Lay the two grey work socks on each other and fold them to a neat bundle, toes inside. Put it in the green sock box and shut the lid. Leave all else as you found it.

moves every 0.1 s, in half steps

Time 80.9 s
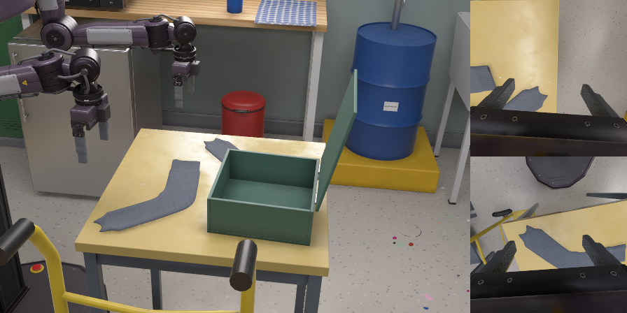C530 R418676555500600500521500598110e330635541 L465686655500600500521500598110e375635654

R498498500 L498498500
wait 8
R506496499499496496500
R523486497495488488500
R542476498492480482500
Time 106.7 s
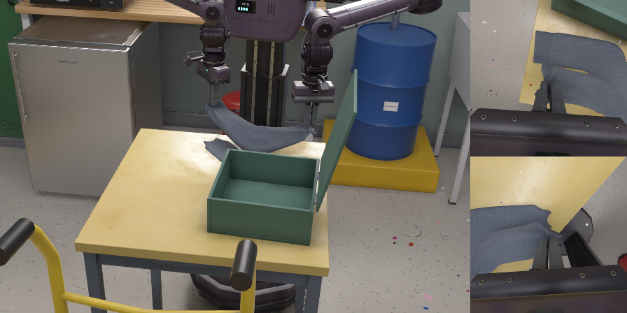C530 R487686647500600501441499581002e419588653 L557686613499600500400499492004e624593630

B508526478
R497500503498500500500 B506520483
B504514488
B502508494
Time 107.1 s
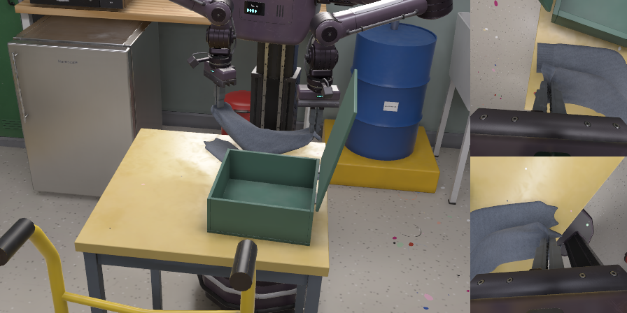C530 R492686644500600500446500584002e425588654 L560686606500600500400500498004e627593620

hold
hold
hold
hold
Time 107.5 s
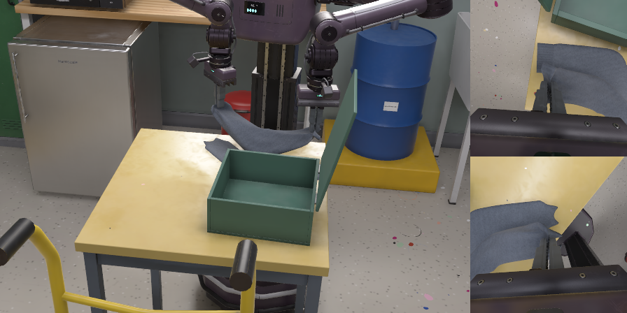C530 R492686644501600500446500584002e425588654 L559685607500600500400500498004e628593619

hold
hold
R500498502
hold
hold
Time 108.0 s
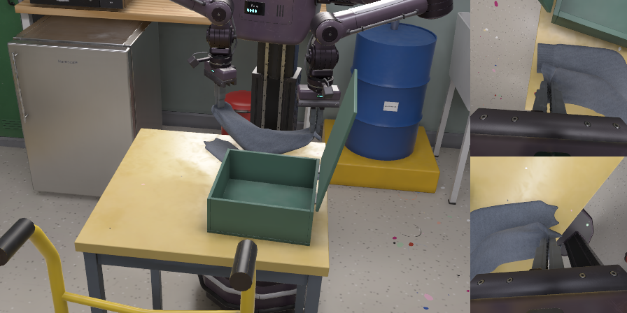C530 R492686644500600500446500584002e425588654 L560686607500600500400500498004e628593619

hold
hold
R496500493 L497498495493500502500
R490500481 L491500486486500507500
R483498469 L486500474479500511500
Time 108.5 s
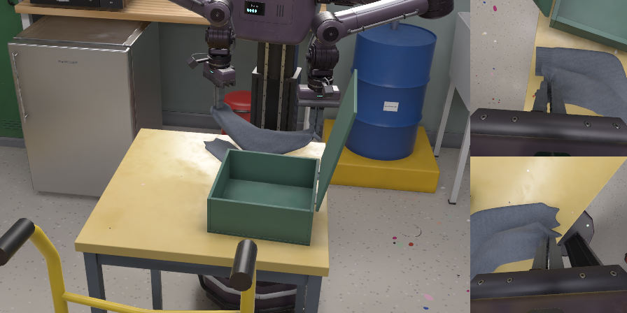C530 R491686642500600500446500584002e425588654 L559686605497600495400497498004e629593620

R479498458500498500500 L483500467472500516500
R476498453 L482500465469498519500
R477498451 L480500462469498519500
R477500451498498501500 L481498460467500519500
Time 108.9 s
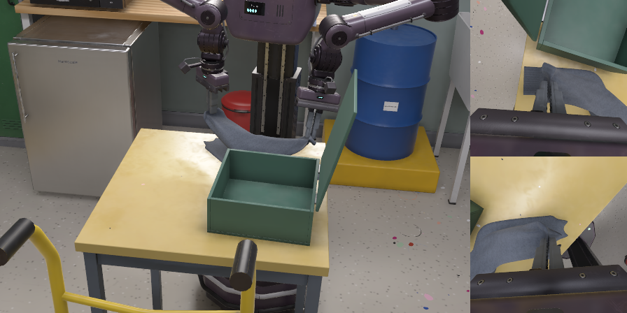C530 R486686631501600501445500584002e423588656 L555686596485595473401484499004e635596625

R476504453 L480500462467500517500
R479512460 L483510469472500516500
R483522469e506504493 L486522474478500513500
R493532488 L495532488
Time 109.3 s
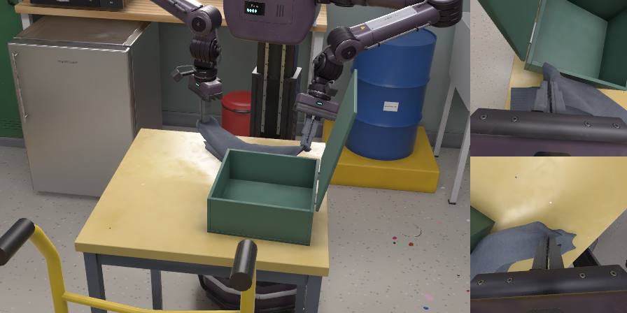C530 R482689622500600500444500583002e424589655 L551689589475585454404473503004e640601629

R502538507 L501538504500500500500e492508490
R512540526 L508538518510500494500
R518538535 L514536528516500492500
R521538542 L516538535519500490500
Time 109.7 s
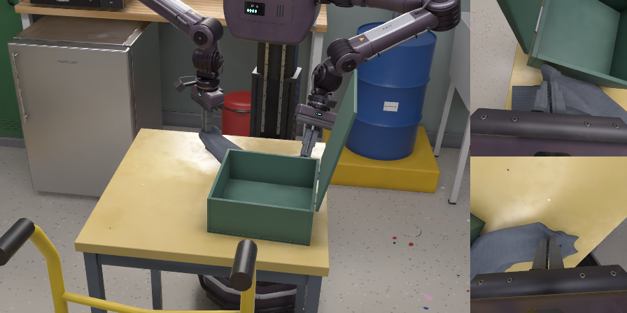C530 R484697626500600500444500583002e425594653 L553697591477589459403476502004e638603627

R520538544 L518538537519500488500
R521538542 L516540535519500488500
R520540538500500500510 L515540532519500488510
R515538532500500500506 L514538526517500490505
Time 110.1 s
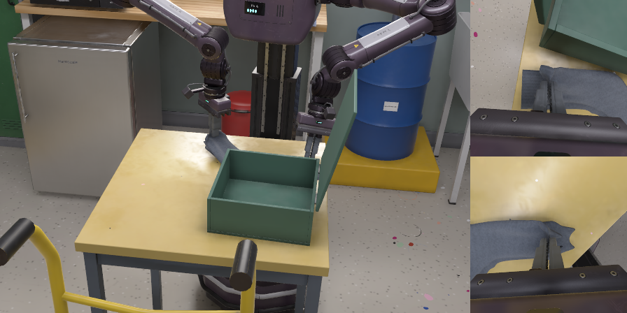C530 R489706635500600500444500583002e427600651 L557706599485595473401484499004e633605623

R512534528500500498516 L511534521512500493514
R509524523 L510524517509500496500
R502514519500500500519 L511514513505500497526
R496506517 L513504507502500499500
